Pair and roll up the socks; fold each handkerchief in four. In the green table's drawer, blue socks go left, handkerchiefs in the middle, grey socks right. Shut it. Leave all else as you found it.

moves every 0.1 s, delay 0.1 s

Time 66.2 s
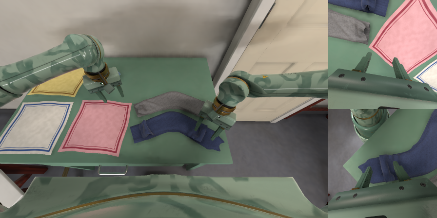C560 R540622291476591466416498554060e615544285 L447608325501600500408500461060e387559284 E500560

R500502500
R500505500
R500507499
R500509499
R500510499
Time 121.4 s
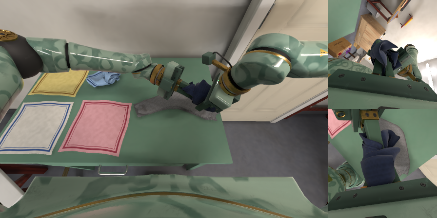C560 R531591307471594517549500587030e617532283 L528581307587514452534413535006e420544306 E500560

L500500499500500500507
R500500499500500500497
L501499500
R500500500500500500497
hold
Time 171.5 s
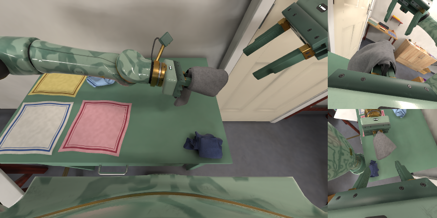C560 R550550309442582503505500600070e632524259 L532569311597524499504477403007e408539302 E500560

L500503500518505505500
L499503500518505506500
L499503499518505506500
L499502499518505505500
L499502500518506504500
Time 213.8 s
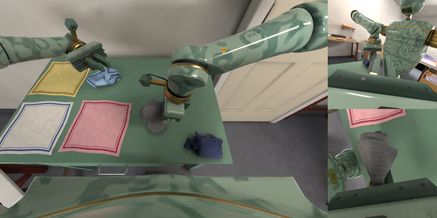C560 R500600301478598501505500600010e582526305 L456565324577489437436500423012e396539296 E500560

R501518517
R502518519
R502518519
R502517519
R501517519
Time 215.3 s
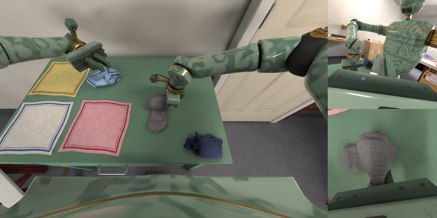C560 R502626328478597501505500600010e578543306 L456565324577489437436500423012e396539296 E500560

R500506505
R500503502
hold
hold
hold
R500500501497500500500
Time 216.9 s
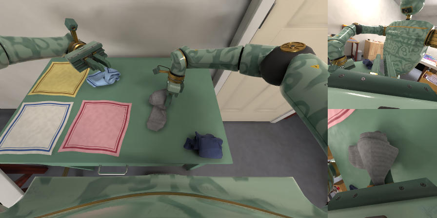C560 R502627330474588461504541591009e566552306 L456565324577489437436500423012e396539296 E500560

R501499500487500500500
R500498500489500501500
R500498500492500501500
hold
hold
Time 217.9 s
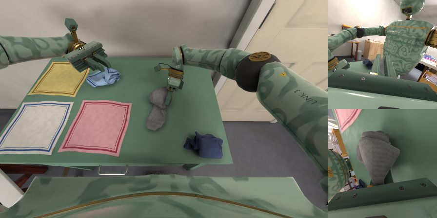C560 R502626330472578444503559581009e557555306 L456565324577489437436500423012e396539296 E500560

R500497496
R501497496500500500507
R504496495
R508496495500500500504
R512495497
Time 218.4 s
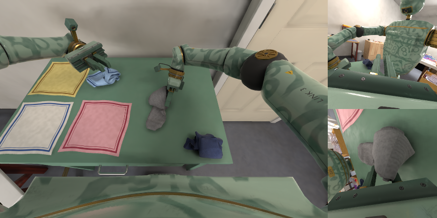C560 R503625328472578445503559581038e562554306 L456565324577489437436500423012e396539296 E500560

R515494498
R519493501
R522491504
R517490504504500499500
R508490501509499498500
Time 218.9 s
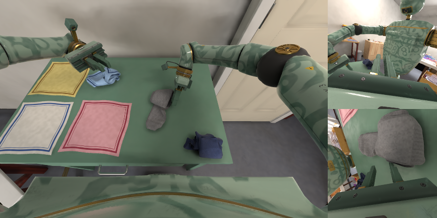C560 R513621329472579445504558582038e571550306 L456565324577489437436500423012e396539296 E500560

R503490498513499498500
R501489496515500498500
R501487492516500498500
R500486488516499498497
R499486485516499498500e518477495
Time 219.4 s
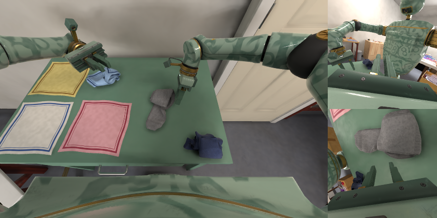C560 R514616327476591465505537593038e582542305 L456565324577489437436500423012e396539296 E500560

R499485481515500498500
R499483477515500498500
R499483475514499498500
R498486477512499498500
R498490482509500498500
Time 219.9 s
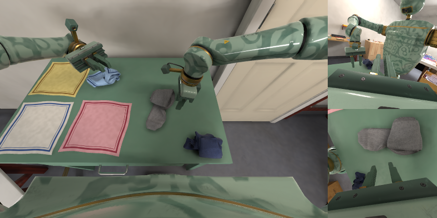C560 R514609318481598493505508600035e590531302 L456565324577489437436500423012e396539296 E500560

R500494490
hold
hold
R500500499500500500500
hold
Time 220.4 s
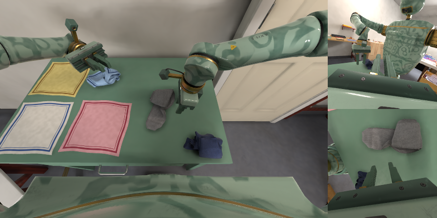C560 R513606313482598501505500600035e591527302 L456565324577489437436500423012e396539296 E500560

hold
R492500495
R482501490
R473504485
R468507484
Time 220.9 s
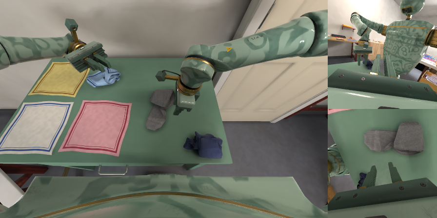C560 R508606310483598501505500600035e584528304 L456565324577489437436500423012e396539296 E500560

R467510486500504500500
R468513488500509500500
R470519491500512501500
R472523493500513501500
R479521496500512500500
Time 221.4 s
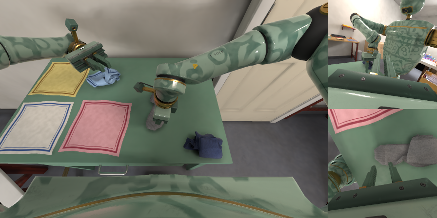C560 R491615304483598503519501598035e567537308 L456565324577489437436500423012e396539296 E500560

R486516498501509500500
R493509499
hold
hold
hold
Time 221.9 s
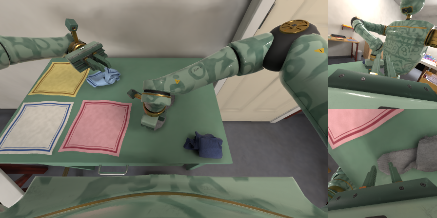C560 R486620303483598505529500596035e562541308 L456565324577489437436500423012e396539296 E500560

R501507504
R502514507
R502518507
R501518506
R500514502
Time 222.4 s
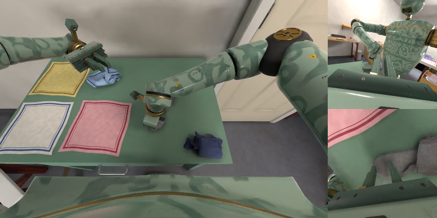C560 R486628306483598505529500596035e562545308 L456565324577489437436500423012e396539296 E500560

R500507500
hold
R500500500
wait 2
R500500500500500500493
R501500501500500500490
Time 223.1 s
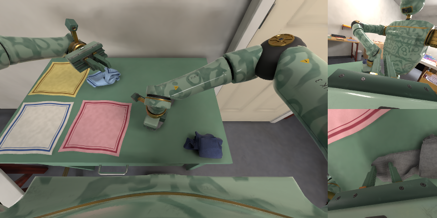C560 R486630306483598505529500596035e562547308 L456565324577489437436500423012e396539296 E500560

R501500502
R501500502500500500495
R501499502
R501499502500500500496
R501500502
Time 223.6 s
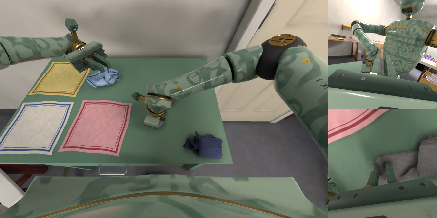C560 R487630308483598505529500596016e562547308 L456565324577489437436500423012e396539296 E500560

R501500502500500500496
R501500502
R500500502500500500494
R500500503500500500494
R501501503
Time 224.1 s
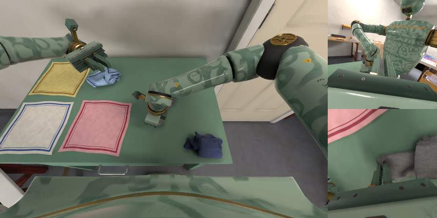C560 R487630309483598505529500596006e563546308 L456565324577489437436500423012e396539296 E500560

hold
hold
R500501500500500500490
hold
hold
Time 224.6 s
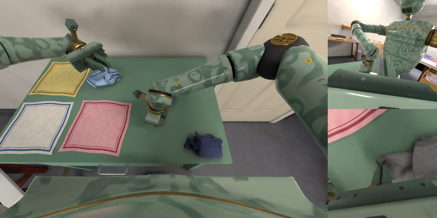C560 R487630310483598505529500596004e563547308 L456565324577489437436500423012e396539296 E500560

R501494501
R501486503
R501478506
R502474509
R503475512
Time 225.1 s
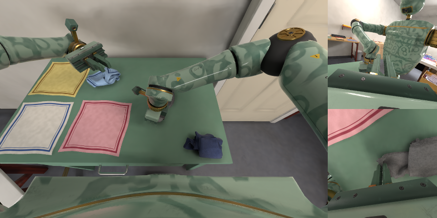C560 R488623312483598505529500596004e565541308 L456565324577489437436500423012e396539296 E500560

R505478515
R506480519
R507484523
R508489526
R508494527
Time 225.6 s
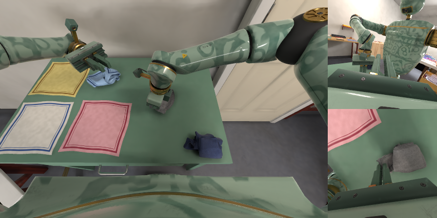C560 R491612322483598505529500596004e569535308 L456565324577489437436500423012e396539296 E500560

R508500527501501500500
R508505527
R508511525
R507514521
R505514516
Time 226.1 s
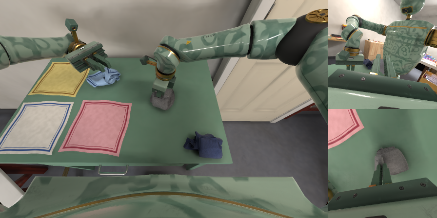C560 R495615336483598505529500596004e569538308 L456565324577489437436500423012e396539296 E500560

R503512510
R501507505
hold
hold
hold
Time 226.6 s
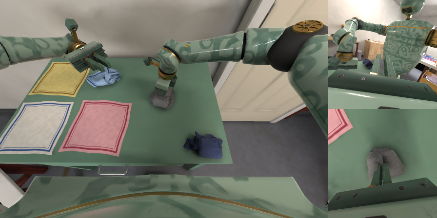C560 R496619340483598505529500596004e568541308 L456565324577489437436500423012e396539296 E500560

R501500502500500500510 L510485509498494494500
R502500504500500500518 L520471520496488487503
R502500505 L521465526495485484500
R502500505 L518464530494483483500
R503500509 L514463534492481482500
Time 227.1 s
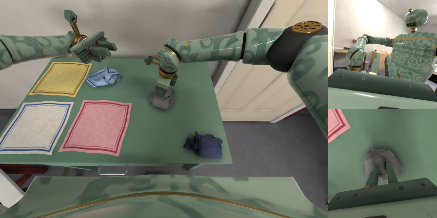C560 R497619342483598505529500596022e567541308 L464551334583467455454506411015e397540296 E500560

R504501513 L511463538491479482500
R505500516 L507464542491477482500
R505499517 L502465545490477482500
R504494515 L498468548488476483500e502500502
R503489511 L495472550486475484503e502498502
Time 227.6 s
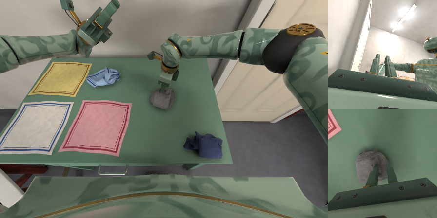C560 R499618350483598505529500596022e566542308 L467533357577436496493498400015e398541297 E500560

R502481505 L491478550485475485500e502498501
R501477499500500499503 L488485550484476486500
R502481493500502499500 L486492549482476488500
R503487489500504499500 L484498549480476489500
R505488483500506499500 L484505545479478491500
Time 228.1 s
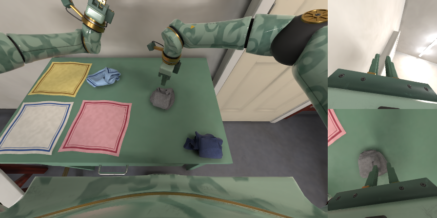C560 R500609349484599506532500595025e568536308 L461525384550427546531466411018e401542298 E500560

R506486477499508499500 L485512541479479493500
R506485475499509499500 L487518536478481494500e504498502
R505487475499509499503 L489522532477483495500
R503491476499510499500 L491526527477484497500
R501495476499511498500 L494530521477486498503
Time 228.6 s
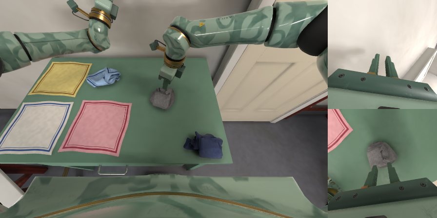C560 R503603337487599508547500588028e575529307 L454535403521449583551433446018e403542300 E500560

R499498475498512498500 L497532516477488499500
R498499475498513499500e500495499 L500533511478489500500e507494504
R497499475498513500500e498496500 L502532506479491502500
R497499475498514499500 L503531502479492503500
R497500475498514499500 L505531499479493504500
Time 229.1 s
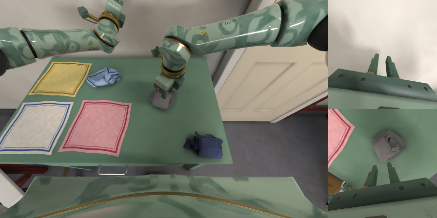C560 R502602323491599507567501574028e575527306 L453553408504486599559420486021e406540301 E500560

R496500476498514499500 L505530496481493505500
R495500476498514499500 L507530492481494506500
R495500476498513499500 L509531489480496507503
R494500475498514499500 L511532486479498507500e510487504
R493499476498514499500 L513530484479500507500
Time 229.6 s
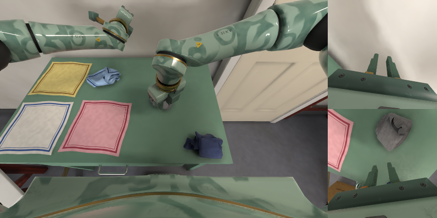C560 R499603311494600506584502554028e572528307 L458570404494522597567429520024e411535303 E500560

R492500476498514499500 L514530481479501507500
R491501475498514499500 L515530477479503507500
R490501475498513499500 L517529474479505507500
R490500476499513499500 L517527473479506507500
R489500476499514500500 L518525470479507507500
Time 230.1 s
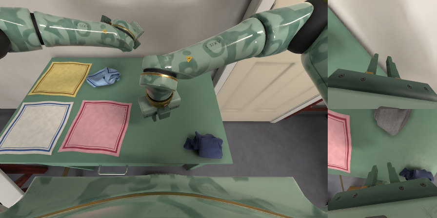C560 R494603298497600504595501530028e565530308 L466586392495556582578450539024e416530305 E500560

R488501476498514500500 L517523469480508506503
R487501476498514499500 L518521467480509506500
R485501476498514499500 L518519465480510506500
R485502476498514499500 L516516465481511506500
R484502477498513499500 L516514464482512505500
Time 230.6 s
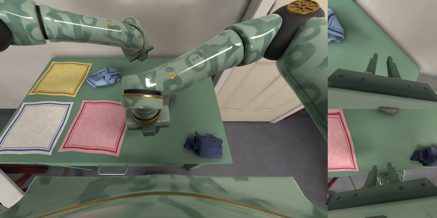C560 R486604285499600502600501503028e554535308 L475598374499582557589475538027e419527306 E500560

R486501482499510499500 L515512464483512505500
R490501487499508500500 L513510464483512505500e507496501
R495501493 L512508464483513504500e506497501
L511506464484513504500
R500500499500500500500 L510505466485513503500
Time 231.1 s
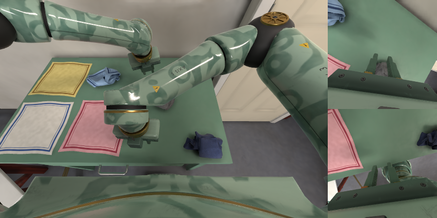C560 R482605279500600500600500491028e548537307 L482603355501595530598492520027e422526306 E500560

L509503467486513503503
L507501468486513503500
L506500471487512502500
L505500473488512502500
L504499476490511501500
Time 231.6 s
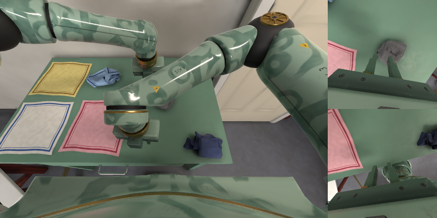C560 R482605279500600500600500491028e548537307 L486605339501600505600499497030e424527307 E500560

L502499485494506501500
hold
hold
L500499500500500500500
hold
B500505500
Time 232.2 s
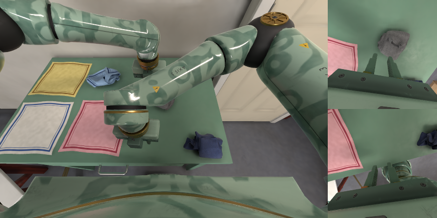C560 R482605279500600500600500491028e548537307 L487604335500600500600500492030e424528307 E500560

B499515500
B499525500
B499533500
B498542500
B497548500
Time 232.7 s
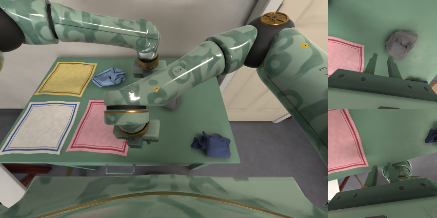C560 R482605279500600500600500491028e545537307 L487604335500600500600500492030e421528307 E500560

B497552500
B498554500
B498555500
B498553500
B498548500
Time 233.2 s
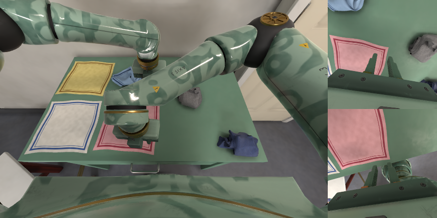C560 R482605279500600500600500491028e545537307 L487604335500600500600500492030e422528307 E500560

B498543500
B498534501
B498525500
B499515500
hold
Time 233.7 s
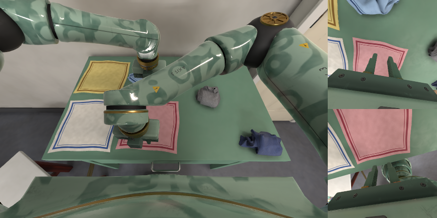C560 R482605279500600500600500491028e548537307 L487604335500600500600500492030e424528307 E500560

L502500500
hold
hold
hold
hold
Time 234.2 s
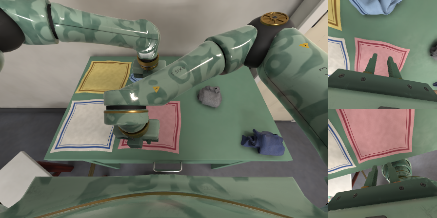C560 R482605279500600500600500491028e548537307 L487604335500600500600500492030e424528307 E500560

hold
R501511500 L500511500
R502523500500499500500 L500524501
R503534502 L501536502500499500500
R503539502500499500500 L501540502
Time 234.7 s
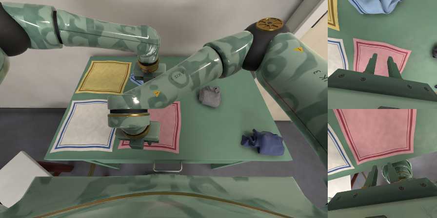C560 R483612279500600500600500492028e548543307 L487611336500600500600500492030e426534308 E500560

R503537501500499500500 L500538501501499500500
R502529500 L500530501501499500500
R501522500500499501500 L501523500
R500516499 L500517500
R500510499 L500510499e502504500
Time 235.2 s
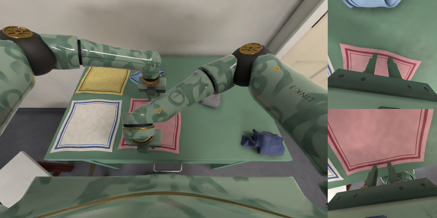C560 R484628280500600500600500494028e548552306 L487628337500600500600500494030e428545307 E500560

R500505499 L500504500
hold
hold
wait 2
R500499500500500500497 L500501499500500499494
hold
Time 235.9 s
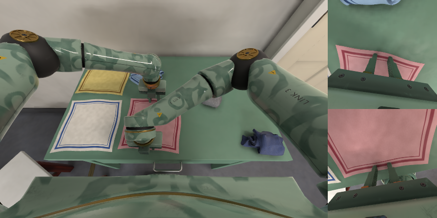C560 R484630280500600500600500494028e548553306 L487630337500600500600500494030e428545308 E500560

hold
hold
R500500500500500500496 L500502499499500500496
hold
hold
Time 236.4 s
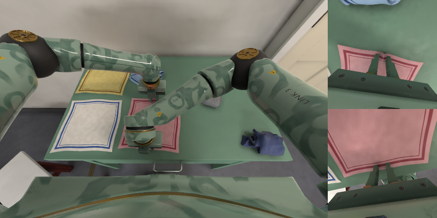C560 R484630280500600500600500494021e548553306 L487630337500600500600500494020e428545308 E500560

hold
R500499500500500500496 L500502499500500500495
hold
hold
hold
R500500500500500500496 L500501500500499500496
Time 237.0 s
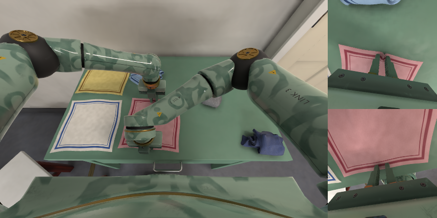C560 R484630280500600500600500494017e548553306 L487630337500600500600500493016e428545308 E500560

hold
hold
hold
R500500499500500500487 L500502499500500500494
L500502499500500500494
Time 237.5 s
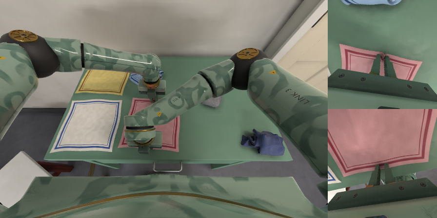C560 R484630280500600500600500494000e548553306 L487630337500600500600500494003e428545308 E500560

L500501499500500500495
hold
hold
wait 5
R500499500500500500531
R500498500
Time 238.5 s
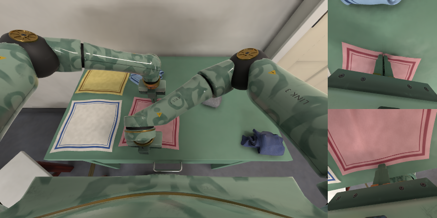C560 R484630280500600500600500494003e548553306 L487630337500600501600500494002e428545308 E500560

hold
R500500500
R500503500
R500504500
R500503499
